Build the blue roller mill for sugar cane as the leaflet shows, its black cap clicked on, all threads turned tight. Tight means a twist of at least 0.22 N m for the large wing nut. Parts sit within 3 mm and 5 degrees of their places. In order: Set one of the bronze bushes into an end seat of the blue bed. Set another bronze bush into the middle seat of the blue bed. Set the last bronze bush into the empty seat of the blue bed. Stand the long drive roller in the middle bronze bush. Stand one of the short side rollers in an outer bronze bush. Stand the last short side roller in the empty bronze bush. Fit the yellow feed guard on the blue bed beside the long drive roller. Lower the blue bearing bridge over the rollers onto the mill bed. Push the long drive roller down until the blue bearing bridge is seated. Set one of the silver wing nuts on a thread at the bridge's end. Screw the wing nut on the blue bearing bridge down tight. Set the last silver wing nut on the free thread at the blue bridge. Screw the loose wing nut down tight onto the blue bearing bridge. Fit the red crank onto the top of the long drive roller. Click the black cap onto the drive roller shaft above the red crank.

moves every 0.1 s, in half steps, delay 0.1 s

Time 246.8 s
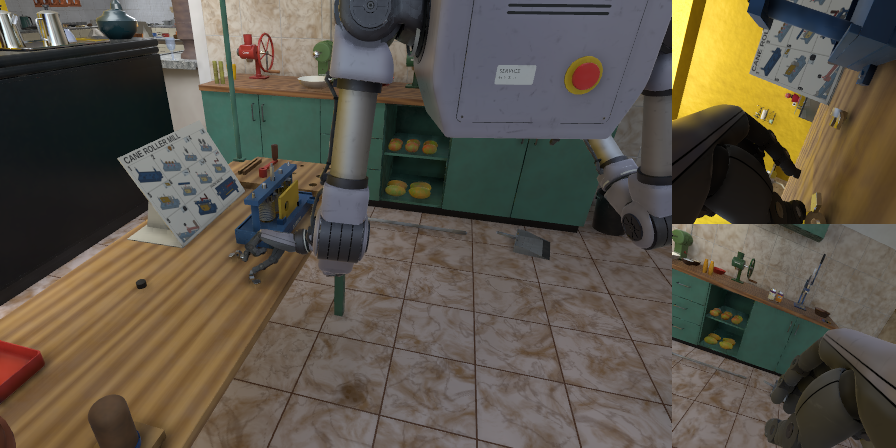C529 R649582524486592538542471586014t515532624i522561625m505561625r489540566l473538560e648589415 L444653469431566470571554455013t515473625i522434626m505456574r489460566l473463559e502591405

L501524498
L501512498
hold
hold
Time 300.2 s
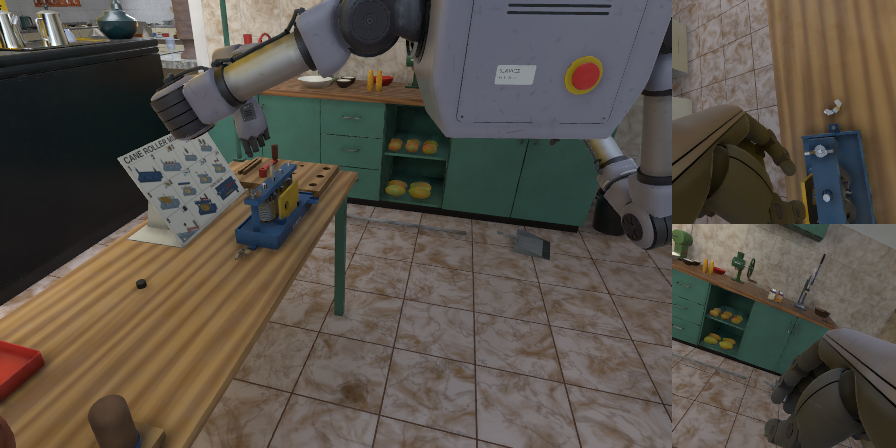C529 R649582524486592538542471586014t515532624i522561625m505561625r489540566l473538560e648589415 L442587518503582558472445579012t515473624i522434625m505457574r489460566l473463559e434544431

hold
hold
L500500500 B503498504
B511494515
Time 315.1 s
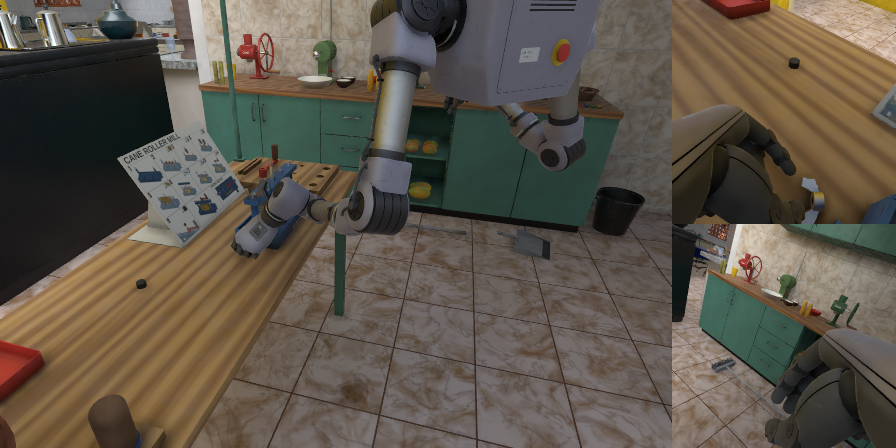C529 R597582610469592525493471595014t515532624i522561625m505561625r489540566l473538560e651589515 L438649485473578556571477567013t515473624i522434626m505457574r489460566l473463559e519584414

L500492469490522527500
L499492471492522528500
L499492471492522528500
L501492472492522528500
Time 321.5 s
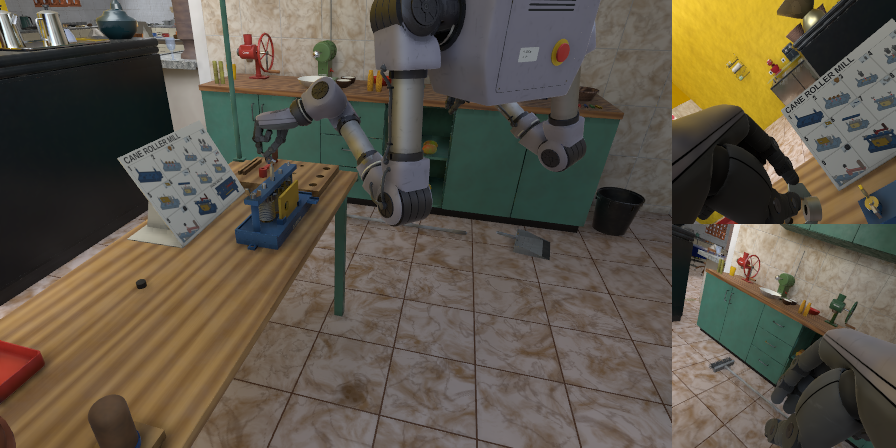C529 R604583614470592527497471596014t515532624i522561625m505561625r489540566l473538560e653589517 L454587509463593502591537479000t514465624i521445625m505456563r488458556l472461552e534592443

L503500507 B537466448
B542461441
B541462442
B537466448
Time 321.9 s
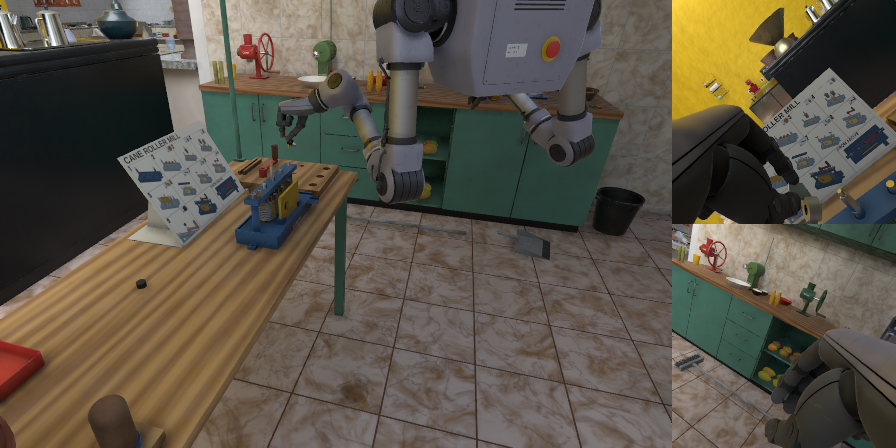C529 R630582630474591531511471595014t515532624i522561625m505561625r489540566l473538560e666589526 L466587547463593507587537467000t514465624i521445625m505456563r488458556l472461552e537592473

B527475461
Lt506484495i499517493m500499500r500499500l500499499 B515487479
hold
hold
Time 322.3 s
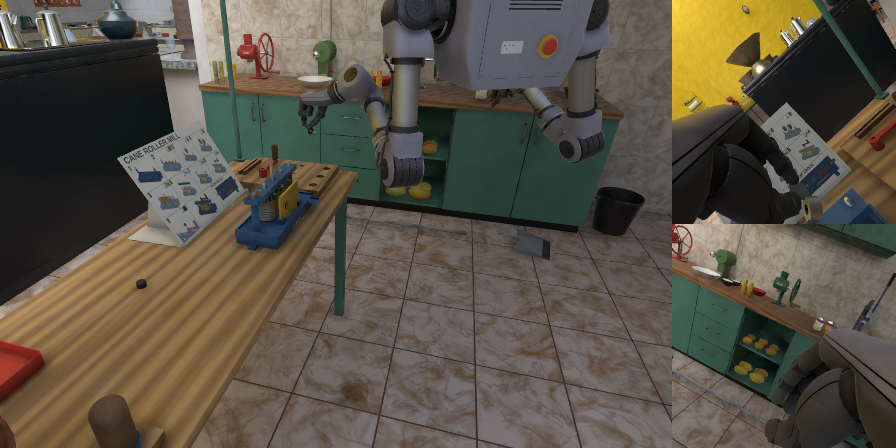C529 R645582636476592533518471594014t515532624i522561625m505561625r489540566l473538560e672589530 L475587567464593510584537460000t516466624i521445626m505455563r488457556l472460551e539592487

hold
Lt503483494
hold
hold
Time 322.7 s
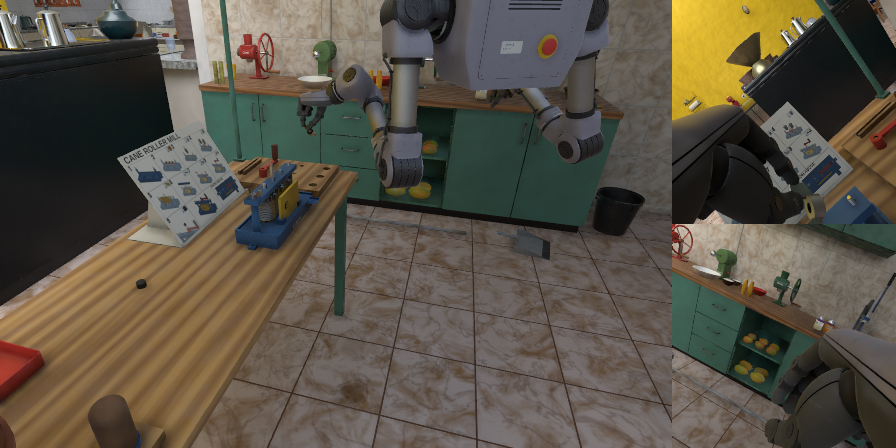C529 R644582636476592533518471594014t515532624i522561625m505561625r489540566l473538560e671589530 L475587566464593510584537460001t516466624i521446626m505455563r488457556l472460551e539592486

hold
L495510508491504504500
L488520516482510505500
L482528522476514508500
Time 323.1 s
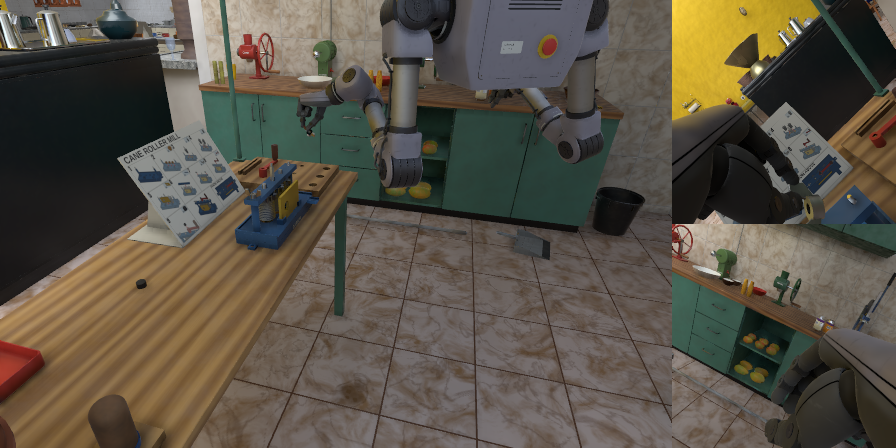C529 R644582636477592533518471594014t515532624i522561625m505561625r489540566l473538560e671589530 L473589568462592504581535453001t515466624i521446626m505455563r488457556l472460551e538592487

L481530523472516511500
L481534526469518511500
L481534526471518512500
L480534525471518512500
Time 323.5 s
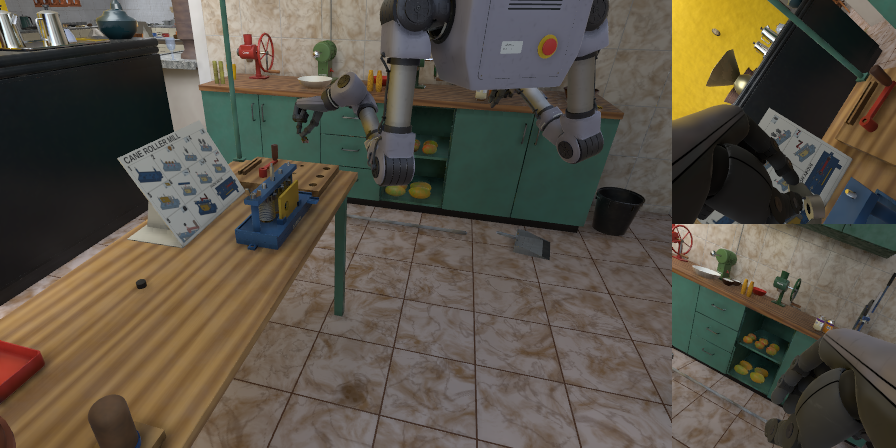C529 R644582636477592533518471594014t515532624i522561625m505561625r489540566l473538560e671589530 L469595572455589491573531439001t515466624i521446626m505455563r488457556l472460551e534592491

L480534525471516512500
L480534525473516513500
L481534523472516515500
L481536523472518515500
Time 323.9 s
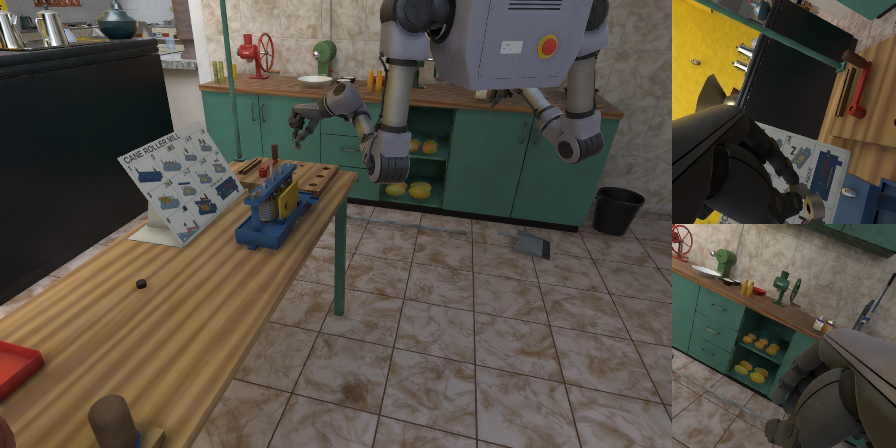C529 R644582636477592533518471594014t515532624i522561625m505561625r489540566l473538560e671589530 L464602576445581479562523425001t515466624i521446626m505455563r488457556l472460551e532593496

L481536526473518516500
L482534524476518516500
L484532521476516516500
L486526515481512512500
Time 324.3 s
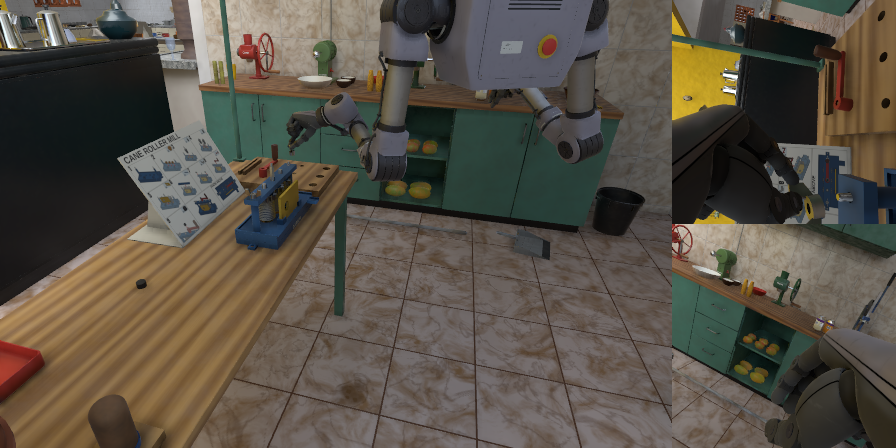C529 R644582636477592533518471594014t515532624i522561625m505561625r489540566l473538560e671589530 L460609581433569472550514415001t515466624i521446626m505455563r488457556l472460551e531593499

L490520512486510508500
L493508507492506505500
hold
L500500500
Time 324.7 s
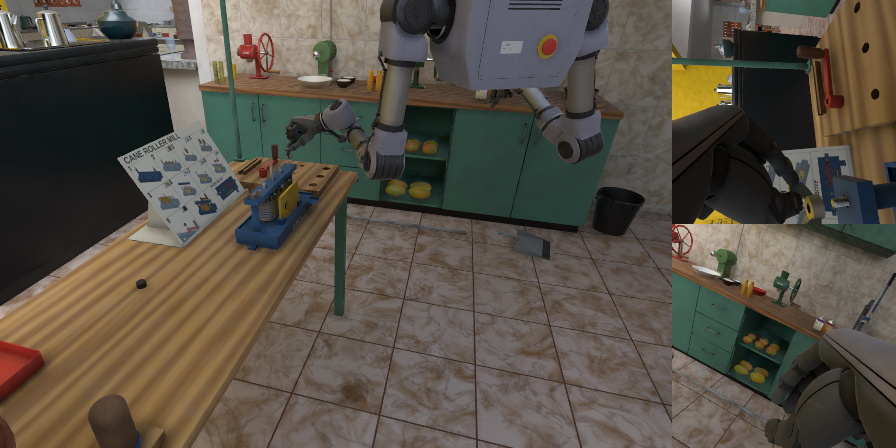C529 R644582636476592533518471594014t515532624i522561625m505561625r489540566l473538560e671589530 L458611582429564471546510412001t515466624i521446626m505455563r488457556l472460551e530592500

hold
hold
L499500502497500498500
L498502503492500495500
L496508502492500495500t503483494i499516493
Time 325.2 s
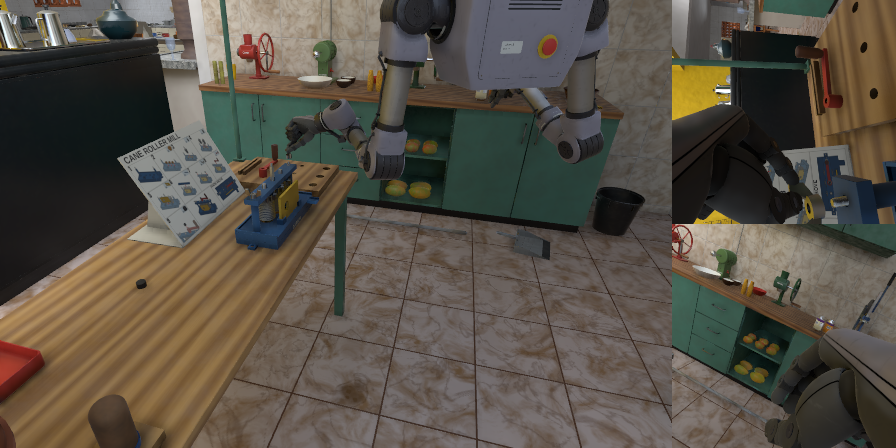C529 R644582636476592533518471594014t515532624i522561625m505561625r489540566l473538560e671589530 L458612583430565469546507411001t515466624i521446626m505455563r488457556l472460551e530592502

L497512501
hold
L500504500
hold
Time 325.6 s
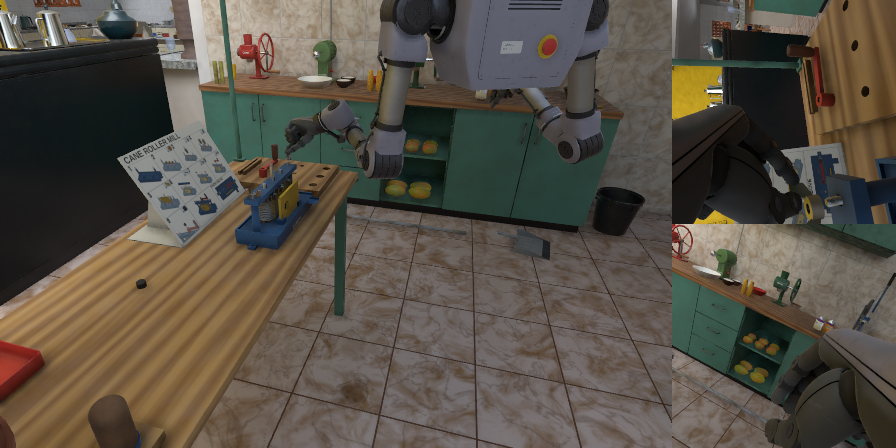C529 R644582636477592533518471594014t515532624i522561625m505561625r489540566l473538560e671589530 L458613583431565468546504411000t515466624i521446626m505455563r488457556l472460551e529592502

hold
L500500500499500497500
L499502502
L499506502
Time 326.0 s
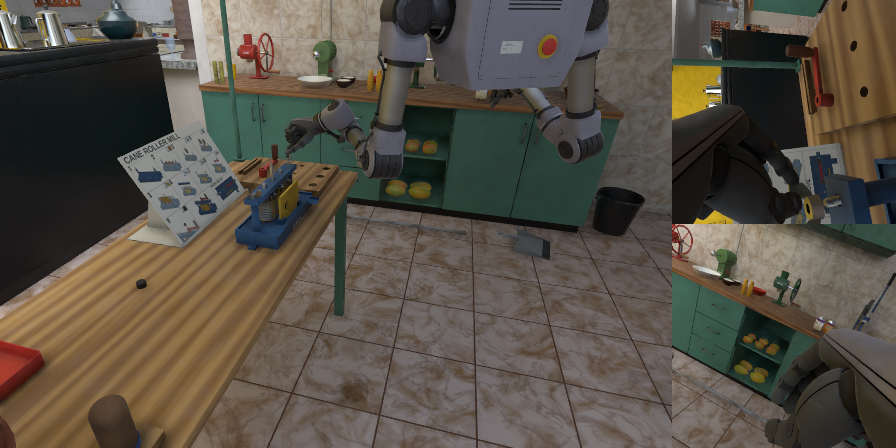C529 R644582636476592533518471594014t515532624i522561625m505561625r489540566l473538560e671589530 L458614583432566468546504411000t515466624i521446626m505455563r488457556l472460551e529592502

L499510502
L500512500
L500512500
L500512500
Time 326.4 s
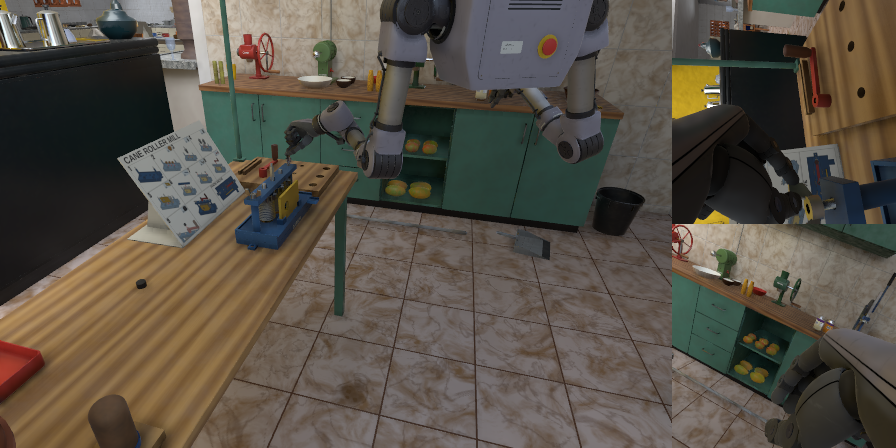C529 R644582636476592533518471594014t515532624i522561625m505561625r489540566l473538560e671589530 L458616583432566468546504411000t515466624i521446626m505455563r488457556l472460551e529592502

L502512501
L502510501
hold
hold
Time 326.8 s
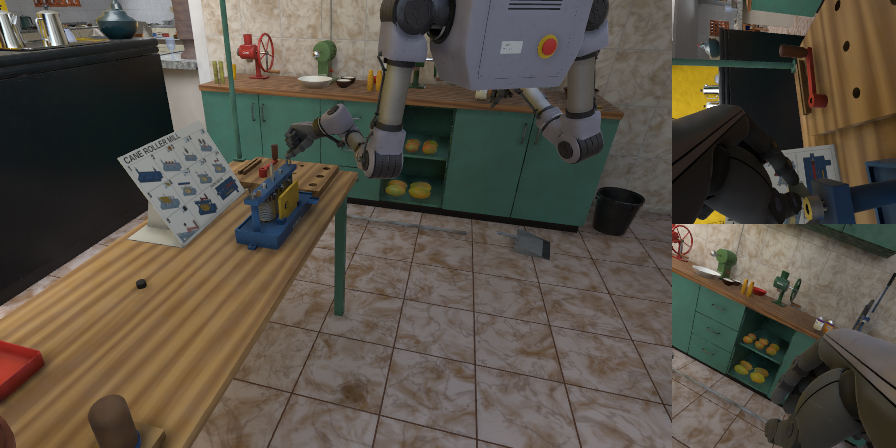C529 R644582636476592533518471594014t515532624i522561625m505561625r489540566l473538560e671589530 L458618583432566468546504411000t514465624i521446626m505455563r488457556l472460551e529592502

L500500500
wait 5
L501500498t502490497i499509496
Lt500499500i500501500
Lt500501500i500499500
Lt500501500
Lt500501500
Lt500501500i500500499
Lt500505500i500496500
Lt501507500i501490499m500501505r500502504l500502504
Lt501505500m500502507r500501505l501503505
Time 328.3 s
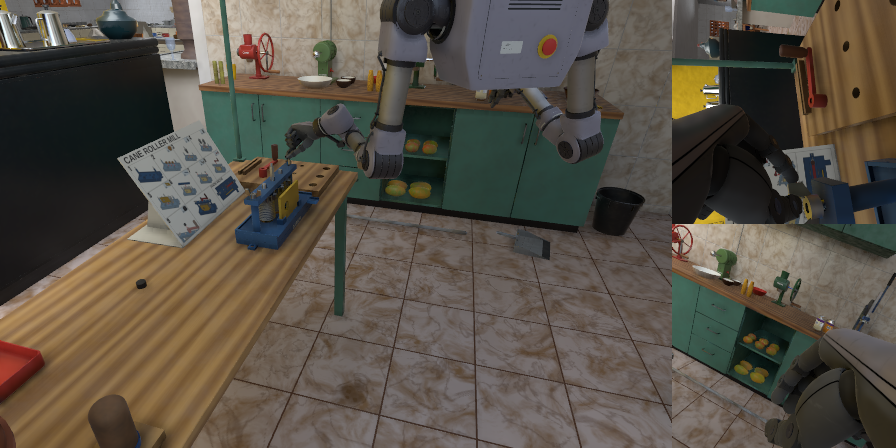C529 R644582636476592533518471594014t515532624i522561625m505561625r489540566l473538560e671589530 L458618583432566468546504411007t514470624i521441626m505455563r488457556l472460551e529592502

Lt501502500i501495500m500502507r500500506l501502506
Lt500499500m500500506r500501506l500501505
Li500501500m500500505
Lr500502504l500500502
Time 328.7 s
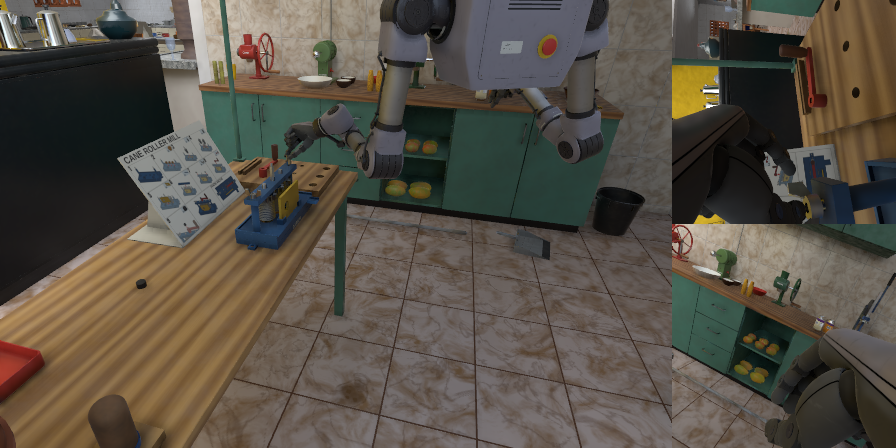C529 R644582636476592533518471594014t515532624i522561625m505561625r489540566l473538560e671589530 L458618583432566468546504411012t515473624i522434626m505457571r489459563l473462558e529592502

Li500501500l500500501
L498492499t500504500i500496500l500500501
L498480499502498497500t500507500i501493500
L498476496505496492500t500510500i501490500
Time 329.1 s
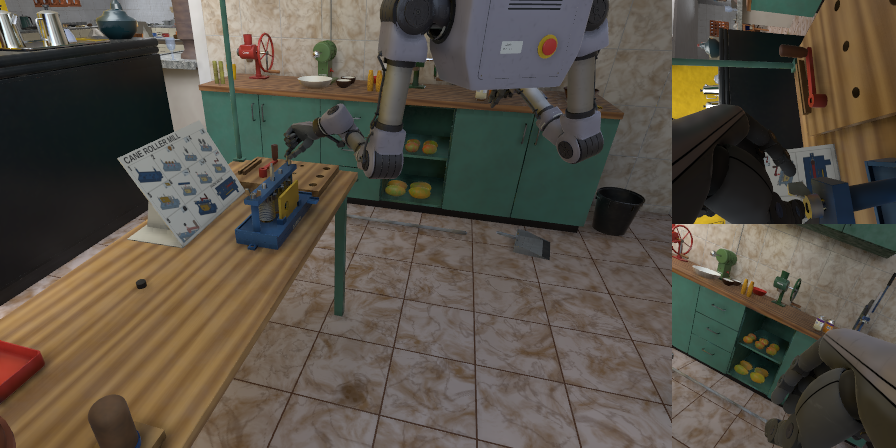C529 R644582636476592533518471594014t515532624i522561625m505561625r489540566l473538560e671589530 L458617583432566468546503411014t515474624i522433625m505457574r489460566l473463559e529592502

L496484495511494486500t500511500i501489500
L496492491516492479500t500510500i501491500
L493496489519490474500t500506500
L493496489520490472500
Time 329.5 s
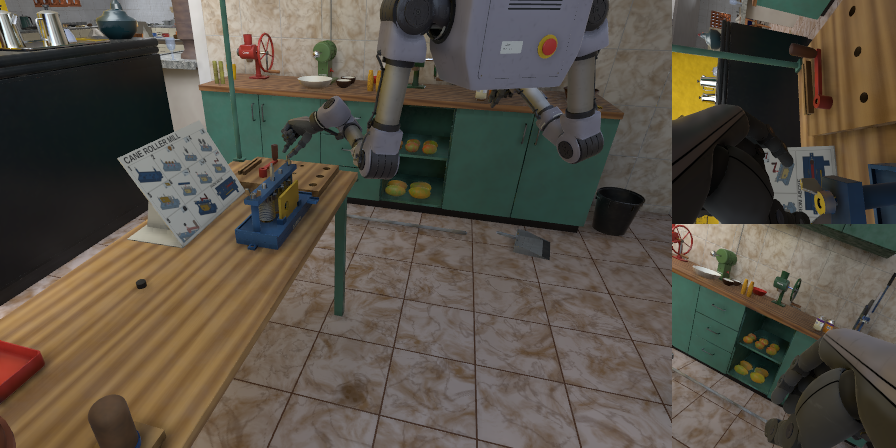C529 R644582636476592533518471594014t515532624i522561625m505561625r489540566l473538560e672589530 L458614581442576471551506414032t515486624i523421625m505457574r489460566l473462559e524592500

L491496487521488471500
L492496486521488471500
L492496486521490471500
L494496487521490471500
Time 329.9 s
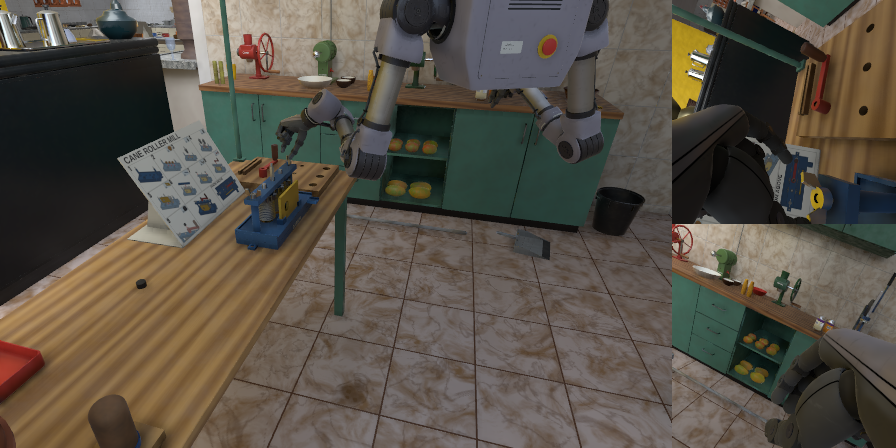C529 R644582636476592533518471594014t515532624i522561625m505561625r489540566l473538560e672589530 L457614579461590479559507419034t515487624i524420625m505457574r489460566l473462559e513589493

L494498487521488471500
L494498487521488471500
L492498486521490471500
L492498486519490474500
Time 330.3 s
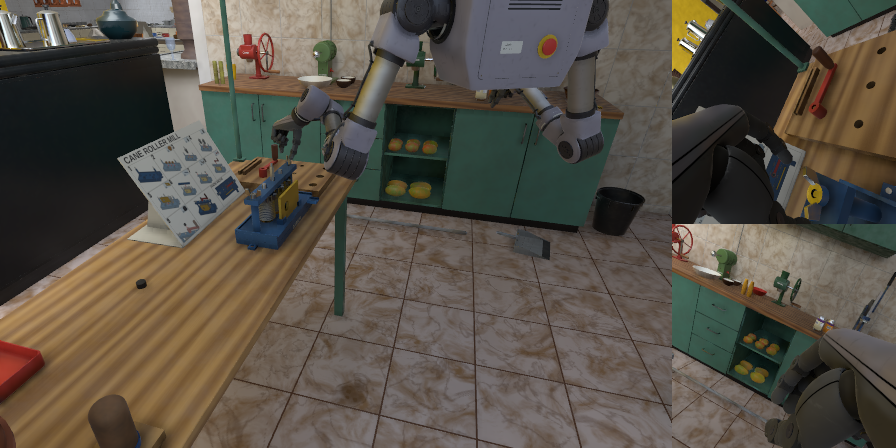C529 R644582636476592533518471594014t515532624i522561625m505561625r489540566l473538560e672589530 L456614577482598492566506425034t515487624i524420625m505457574r489460566l473462559e500582483

L496498488518492476500
L498508492512494481500
L500522493507496488500
L505528492
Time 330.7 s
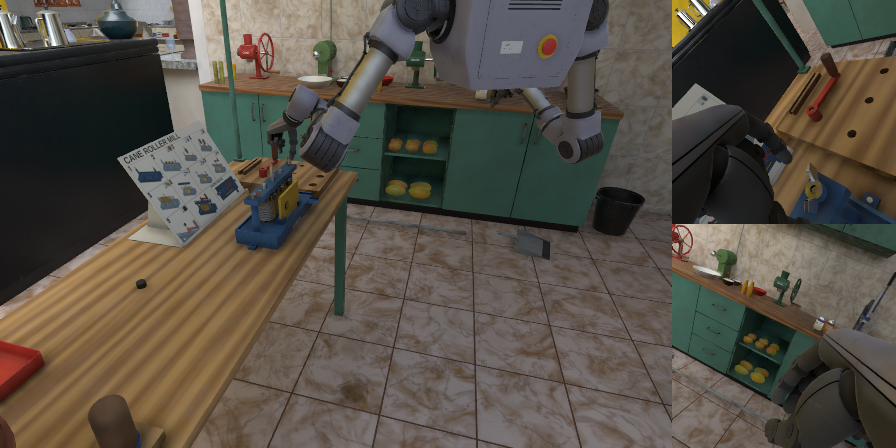C529 R644582635476592533518471594014t515532624i522561625m505561625r489540566l473538560e672589530 L456615575497600501571503430034t515487624i524420625m505457574r489460566l473462559e491575476

L515522484
L520512487
L523504508
L528500523
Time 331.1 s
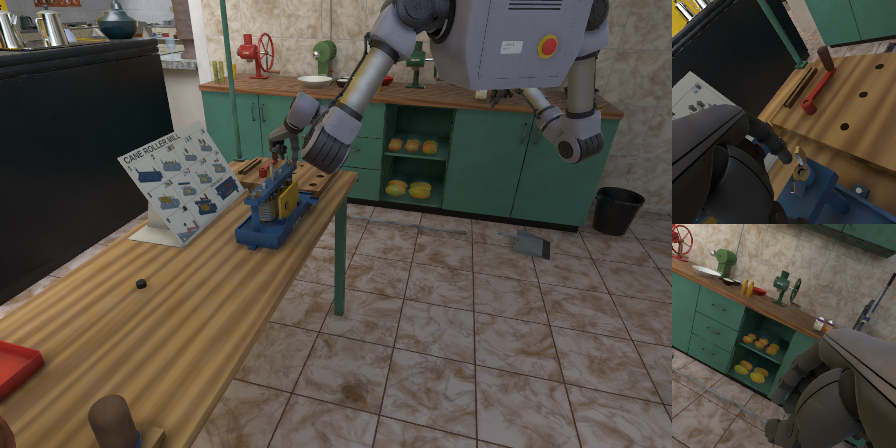C529 R644582635476592533518471594014t515532624i522561625m505561625r489540566l473538560e671589530 L459618572498600502572503430034t515487624i524420625m505457574r489460566l473462559e496578475

L538500519
L542500501
L542500479
L528502463
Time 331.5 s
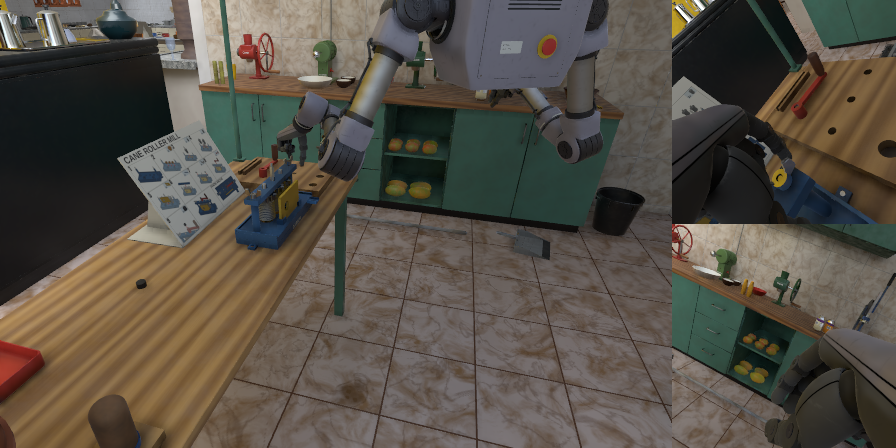C529 R644582636477592533518471594014t515532624i522561625m505561625r489540566l473538560e671589530 L466618575498600502572503430035t515487624i524417625m505457574r489460566l473462559e505583476

L510502454i499504500
L490502456
L472502461
L461500475i499504500
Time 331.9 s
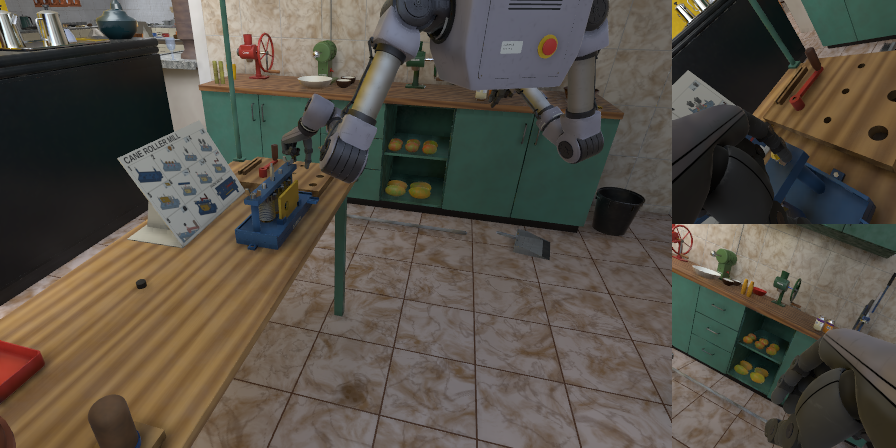C529 R644582636476592533518471594014t515532624i522561625m505561625r489540566l473538560e672589530 L467619566498600503571503430035t515488624i524419625m505457574r489460566l473462559e498575466

L454500494
L455500514
L466500531i500498501
L480500542
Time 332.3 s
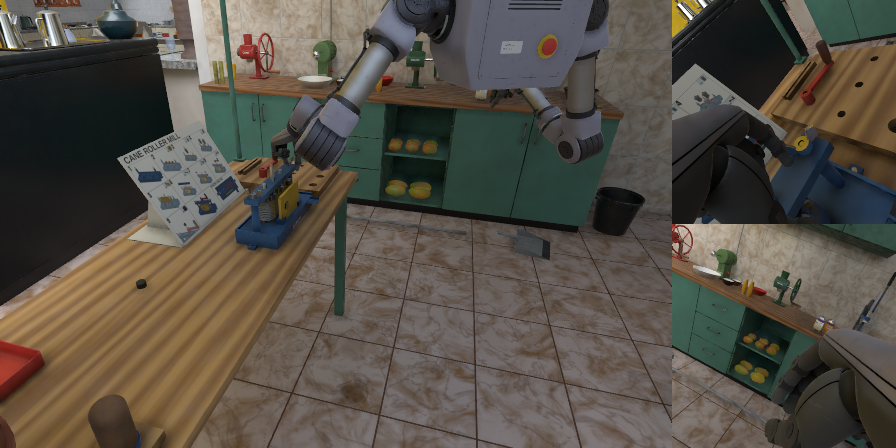C529 R644582635476592533518471594014t515532624i522561625m505561625r489540566l473538560e671589530 L459619566498600502571503430032t515488624i523424625m505457574r489460566l473462559e490571467

L499500547i500495501
L517500541i500495500
L534500533i500495500
L544500516i500496499
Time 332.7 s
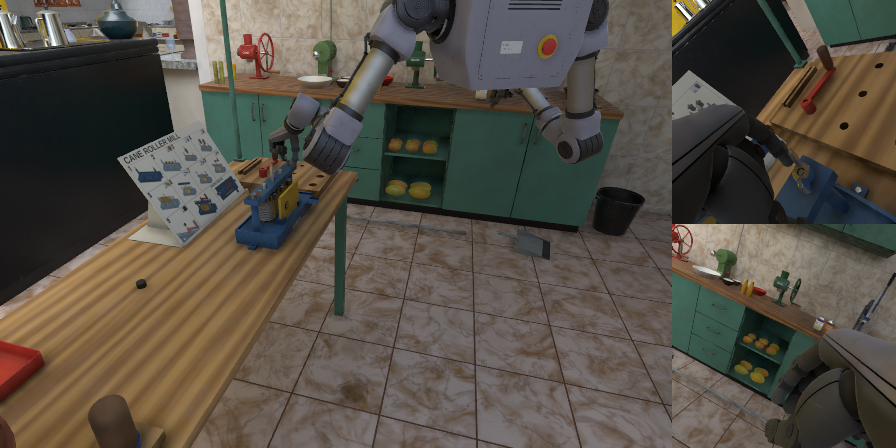C529 R644582636477592533518471594014t515532624i522561625m505561625r489540566l473538560e671589530 L460619575499600502572503430034t515487624i524419626m505457574r489460566l473462559e498580477

L547500497
L542500479
L528500463i500502500
L512502455i499504500
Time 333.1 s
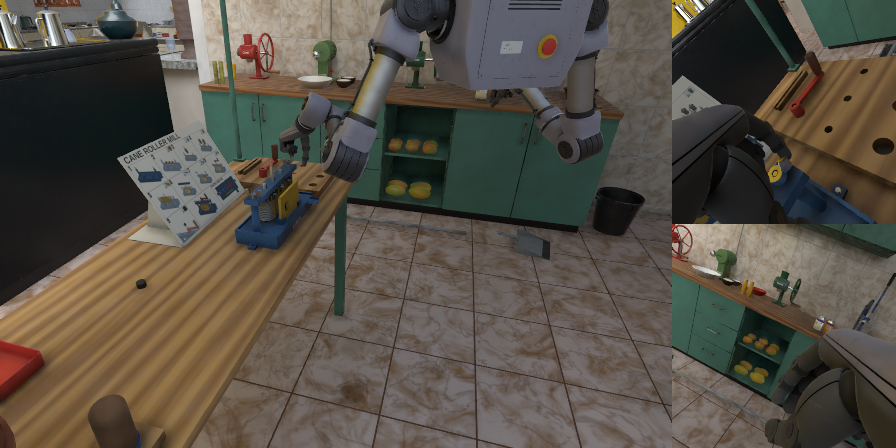C529 R644582636477592533518471594014t515532624i522561625m505561625r489540566l473538560e671589530 L468619573498600502572503430037t515487624i524415625m505457574r489460566l473462559e505582474

L491502454i499505500
L475502461i499507500
L461500475
L457500494i499504500
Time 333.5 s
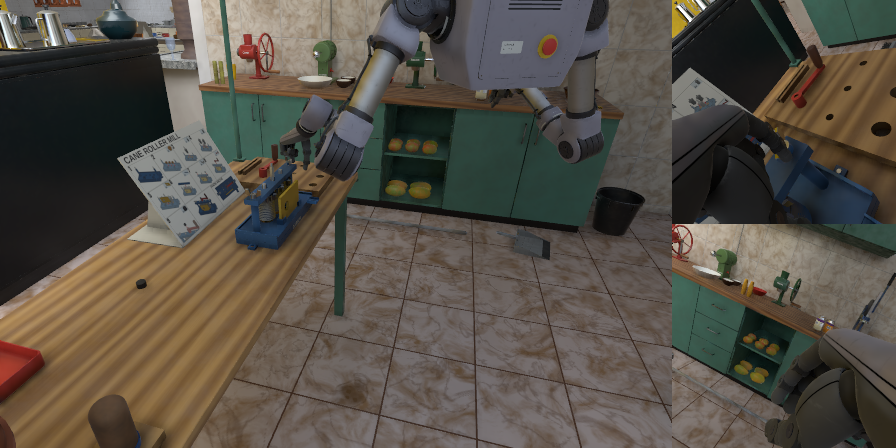C529 R644582636476592533518471594014t515532624i522561625m505561625r489540566l473538560e672589530 L465619565498600502571503430034t515488624i523421625m505457574r489460566l473462559e495573464

L460500515
L472500525i500499500
L487500518i500497500
Li500495500
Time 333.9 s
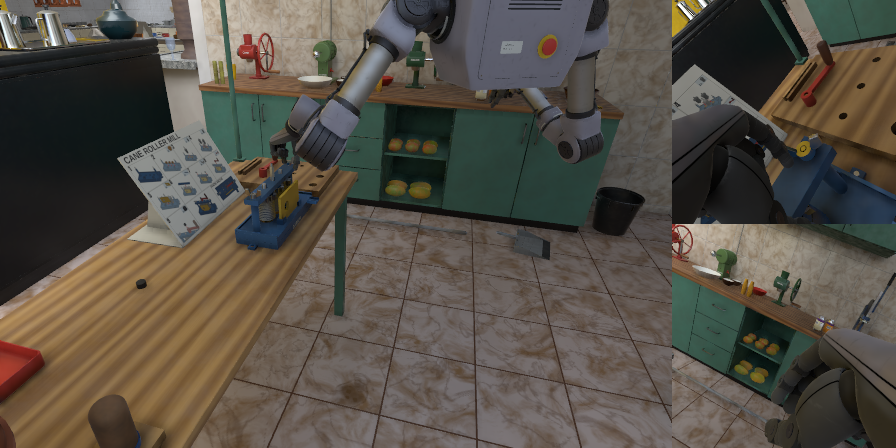C529 R644582636476592533518471594014t515532624i522561625m505561625r489540566l473538560e671589530 L459619567498600502571503430032t515487624i523425625m505457574r489460566l473462559e491572468

Li500494500
Li500494500
L498500511i500494500
L494500525
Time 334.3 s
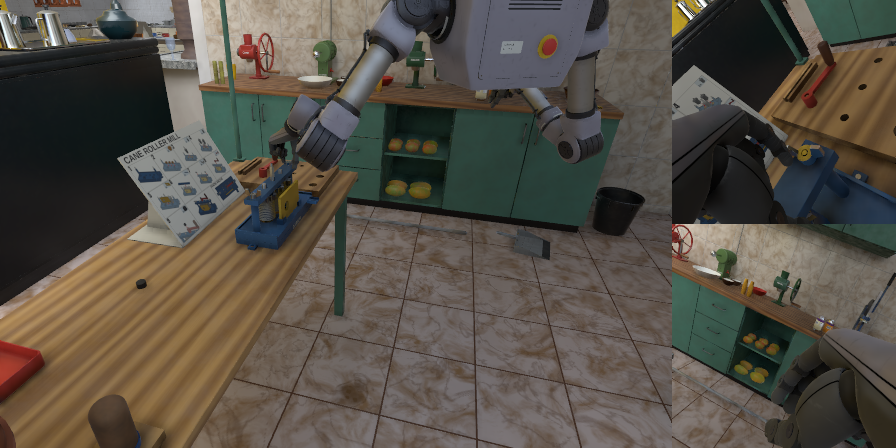C529 R644582635476592533518471594014t515532624i522561625m505561625r489540566l473538560e671589530 L459619567498600502572503430033t515487624i523422625m505457574r489460566l473462559e491572468

L498500537i500495501
L511500542i500495501
L528500534
L541500517
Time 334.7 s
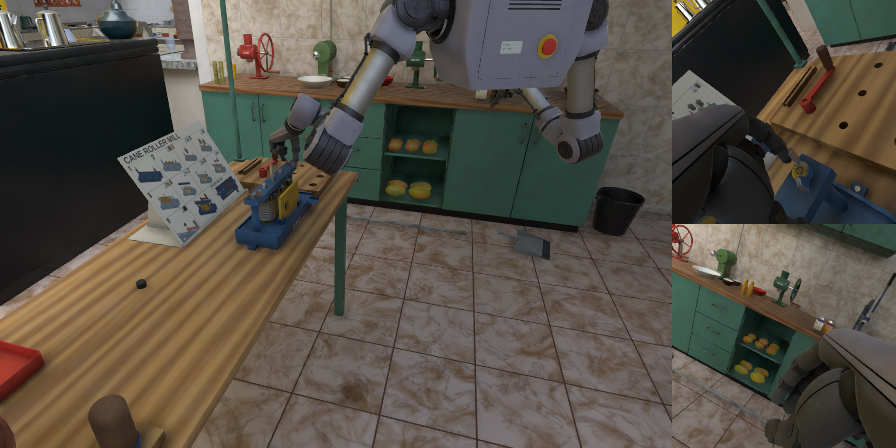C529 R644582636477592533518471594014t515532624i522561625m505561625r489540566l473538560e671589530 L460619575499600502572503430035t515487624i524417626m505457574r489460566l473462559e498580477

L545500496
L540500478i500502499
L530502464i499504499
L512502455i499506499
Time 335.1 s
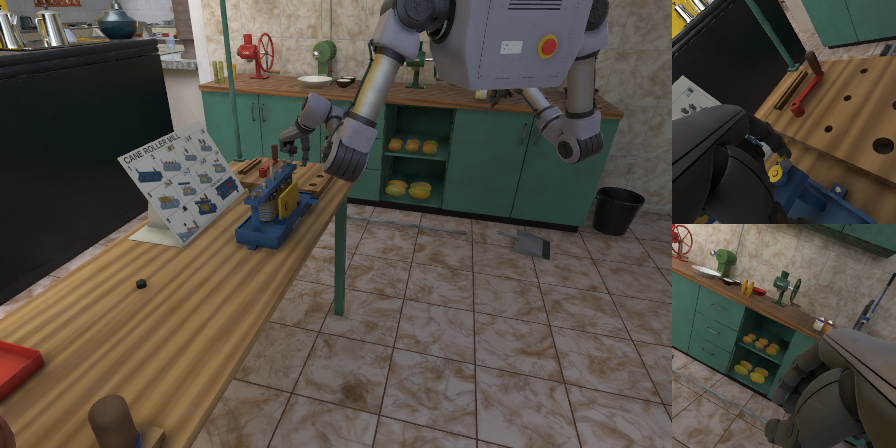C529 R644582636477592533518471594014t515532624i522561625m505561625r489540566l473538560e671589530 L468619573498600502572503430037t515487624i524414626m505457574r489460566l473462559e506583474

L493502455i499506500
L474500460i499506500
L461500475i499506500
L452500493
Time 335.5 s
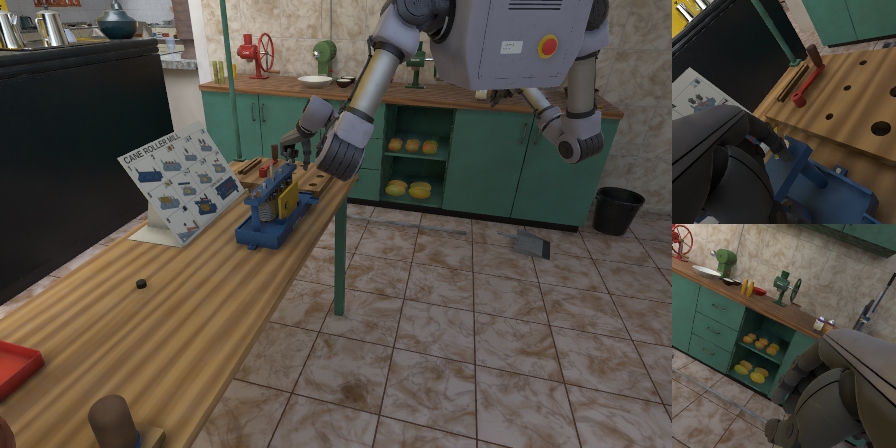C529 R645582636476592533518471594014t515532624i522561625m505561625r489540566l473538560e672589530 L466619565498600502571503430034t515488624i523420625m505457574r489460566l473462559e495573464

L454500513
L465500530i500499500
L480500542i500497501
L499500547i500495501
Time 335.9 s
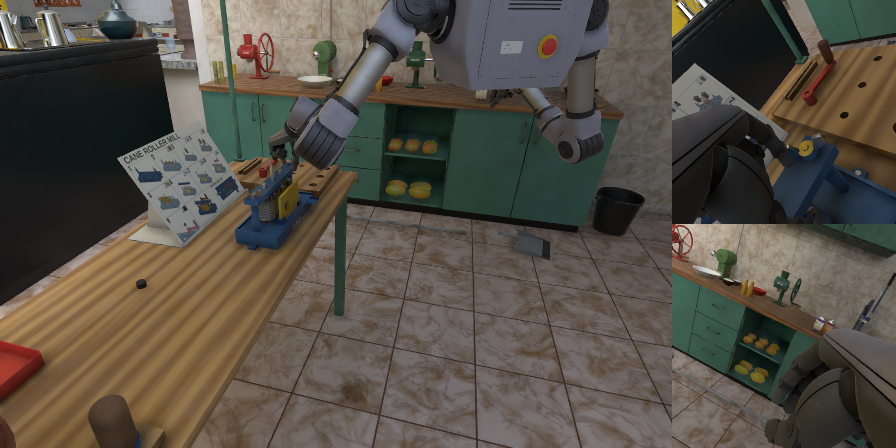C529 R644582635476592533518471594014t515532624i522561625m505561625r489540566l473538560e671589530 L457619569499600502571503430032t515487624i523425625m505457574r489460566l473462559e491573470

L517500541i500494501
L534500533i500495500
L543500518i500496500
L549500498i500498500
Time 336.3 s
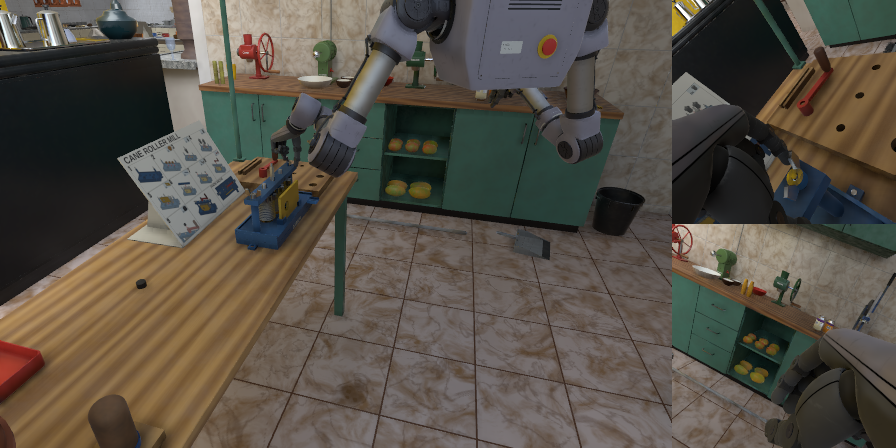C529 R644582636477592533518471594014t515532624i522561625m505561625r489540566l473538560e671589530 L461619576499600502572503430035t515487624i524418626m505457574r489460566l473462559e501582478

L542502479
L529502462
L512502455i499503499
L492502452i499505499
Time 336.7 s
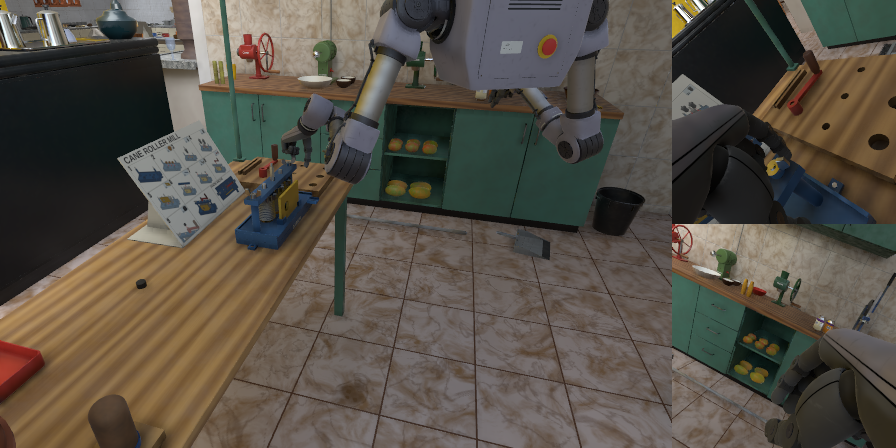C529 R644582636477592533518471594014t515532624i522561625m505561625r489540566l473538560e672589530 L469619571498600503572503430037t515487624i524414626m505457574r489460566l473462559e505581471

L475502461i499506499
L462500474i499505500
L454500494
L454500513i500501500
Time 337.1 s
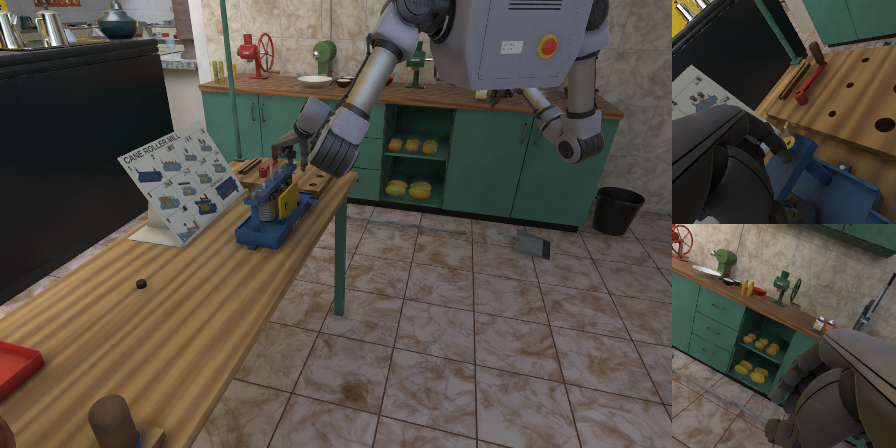C529 R644582636476592533518471594014t515532624i522561625m505561625r489540566l473538560e672589530 L464620564498600502571503430034t515488624i523421625m505457574r489460566l473462559e493571464

L463500529
L479500541
L498500544i500496501
L521500537i500495501
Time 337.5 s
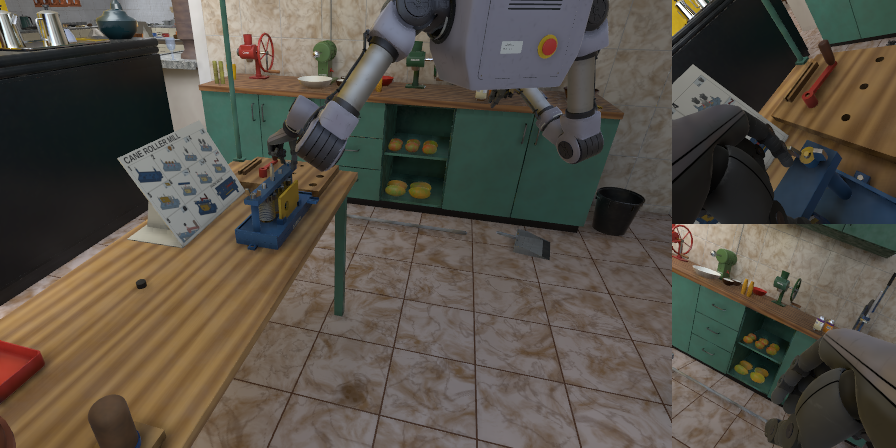C529 R644582635477592533518471594014t515532624i522561625m505561625r489540566l473538560e671589530 L457620571499600502572503430032t515487624i523423625m505457574r489460566l473462559e493575472

L526500526t500497500i500502501
L516500515t500494500i499507500
L502500508t500491500i500501500
L498502503t500489500
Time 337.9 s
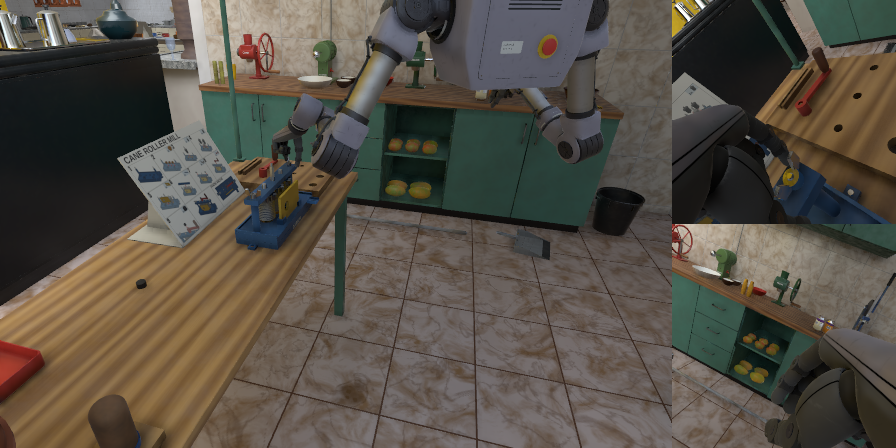C529 R644582636476592533518471594014t515532624i522561625m505561625r489540566l473538560e671589530 L460620575498600502572503430029t515484624i523424626m505457574r489460566l473462559e499580477

L498502503t501498500i500504499
L495500504t501492498i499516497m500500499r500500498l500500499
L495498504t502481495i498528493m500500497r500500497l500500497
L495500504t502470490i497533488r500500497
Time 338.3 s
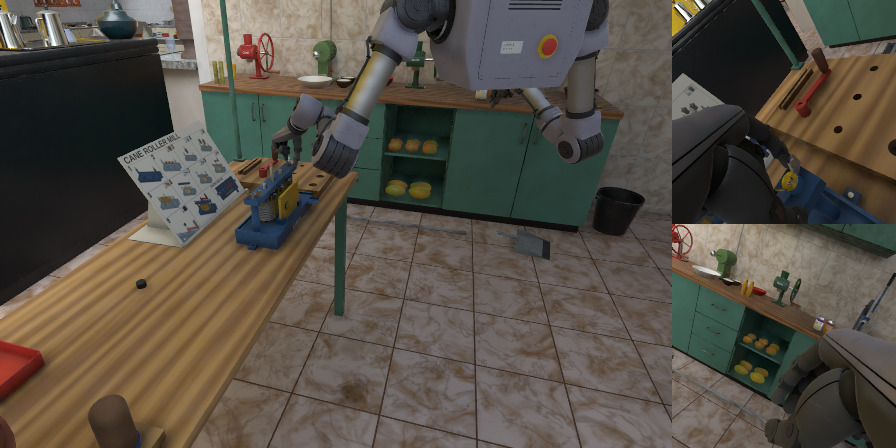C529 R644582636476592533518471594014t515532624i522561625m505561625r489540566l473538560e671589530 L460620576498600502572503430017t516475624i523429625m505457573r489460565l473462559e498580478

L497502501t502477492m500500497r500500497
L500502500t501484494i498522491m500500497r500500497l500500498
L500502500t501497500i499515494m500500497r500500497l500500498
L500502500t499519507i501490504m500500504r500500504l500500503
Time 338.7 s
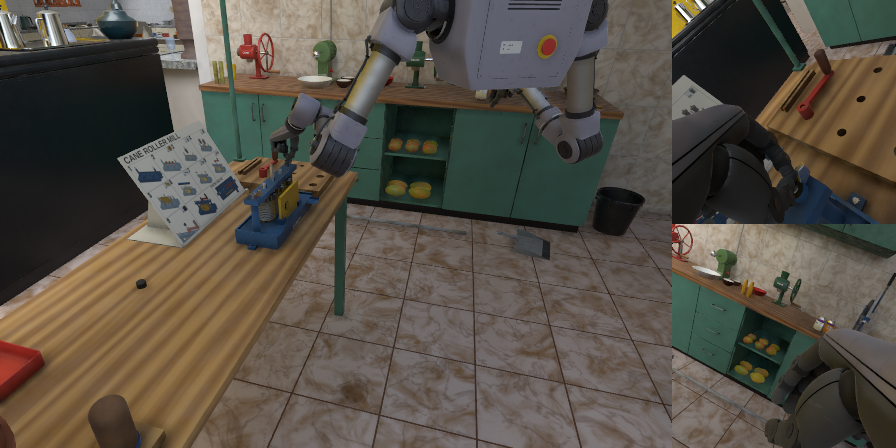C529 R644582636476592533518471594014t515532624i522561625m505561625r489540566l473538560e671589530 L458619577498600503572503430000t516453617i521445622m505457569r489460561l473462556e497580479

L500504500500504500500t499519507i501488504
L500502500500514500500t499517505i501489504m500500505
L500500500500522500500i500495501
L498498499500524500500t500502500
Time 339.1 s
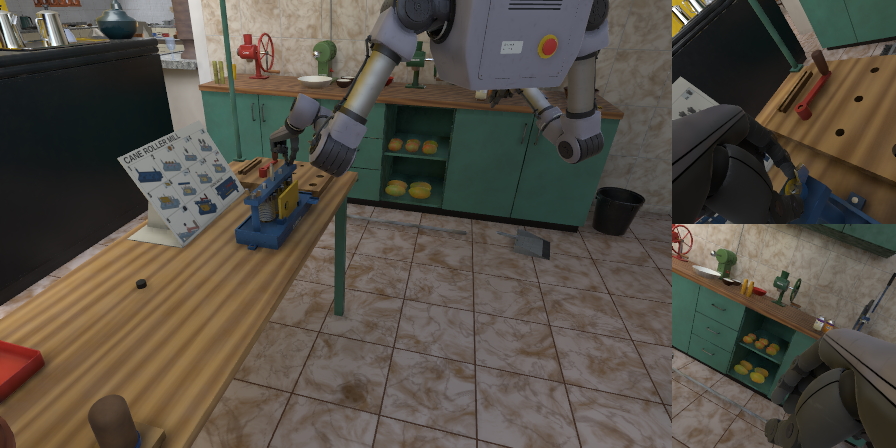C529 R644582636477592533518471594014t515532624i522561625m505561625r489540566l473538560e672589530 L458620577498600502567503426011t515471624i522435626m505457574r489460566l473463559e495578478

L500500500500520500500
hold
Li500501500
hold
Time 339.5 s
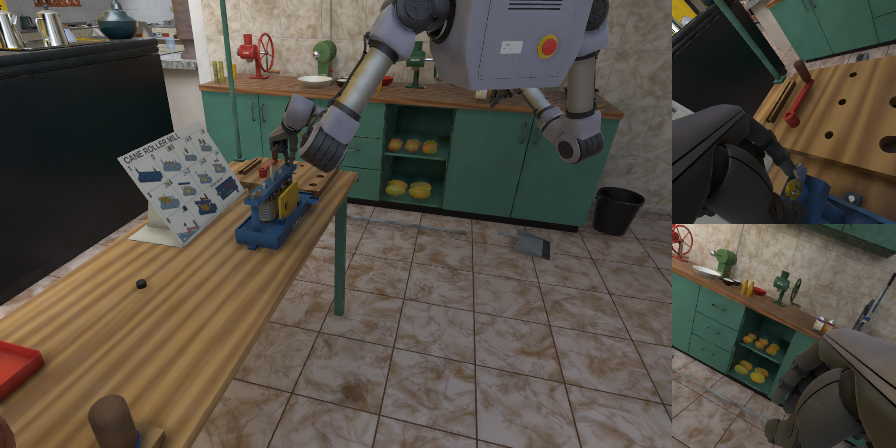C529 R644582636476592533518471594014t515532624i522561625m505561625r489540566l473538560e672589530 L458620577499600503558503419012t515472624i522434626m505457574r489460566l473462559e492576476

hold
L500500500500516500500
L500500500500530500500
L498500499500538500500
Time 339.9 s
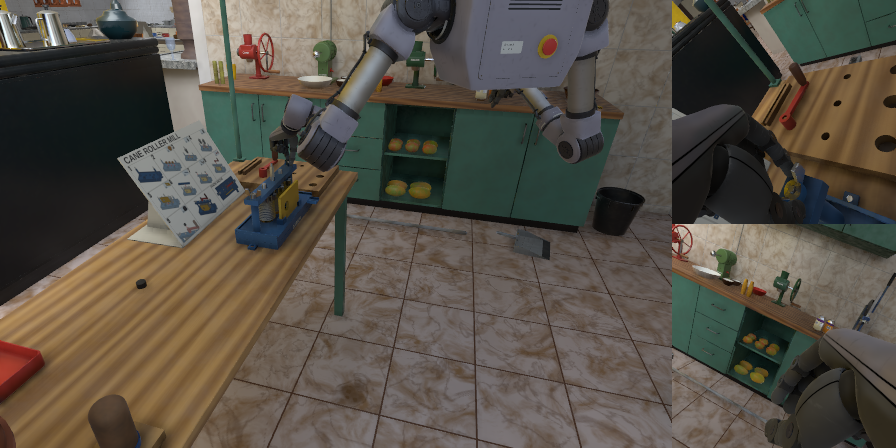C529 R644582636476592533518471594014t515532624i522561625m505561625r489540566l473538560e672589530 L458620577499600503549503413011t515472624i522435626m505457574r489460566l473462559e488573474

L499500502501538498500
L499500502501538498500
L500500500500538500500
L502500501500540500500
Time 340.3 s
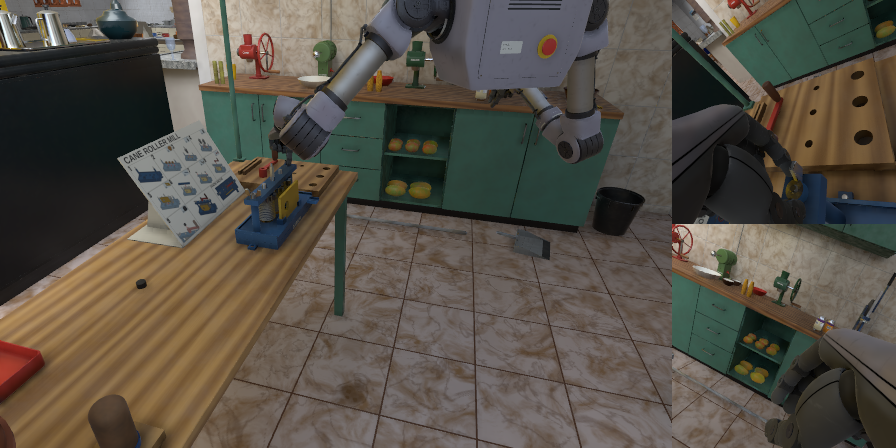C529 R644582636476592533518471594014t515532624i522561625m505561625r489540566l473538560e672589530 L457620577500600503524503403012t515472624i522434626m505457574r489460566l473462559e480565473

L503500502500538500500
L503500502501538498500
L504500500501538498500
L504502500500538500500t499499500
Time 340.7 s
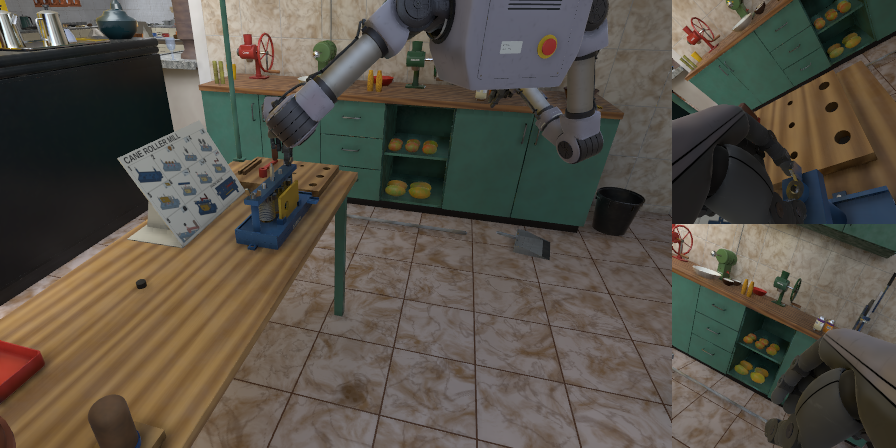C529 R644582636476592533518471594014t515532624i522561625m505561625r489540566l473538560e671589530 L457620578501600503493503400013t516473624i522434626m505457574r489460566l473462559e473558474

L504502500500540500500i500502499
L504502500498540499500
L506502499498538499500t498498500
L506502499498540499500t497498500
